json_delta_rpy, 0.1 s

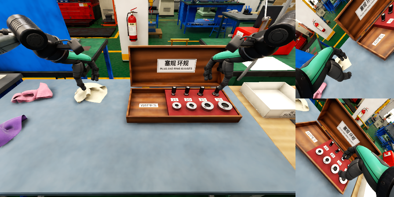R 547 -242 184, 0 0 -100, 95 31 0, 49, tips 15 14 124, 24 79 125, 6 79 125, -10 40 66, -21 40 59. L 558 219 174, 0 0 -100, -96 29 0, 50, tips 15 -14 124, 24 -79 125, 6 -79 126, -10 -40 66, -22 -39 59. Base. Head 0 33. Camera 151 -1 448, 75 0 -66, 0 -100 0

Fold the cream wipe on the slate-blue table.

{"base": {"forward": 0.5, "left": 27.9, "turn_left": 0.0}}
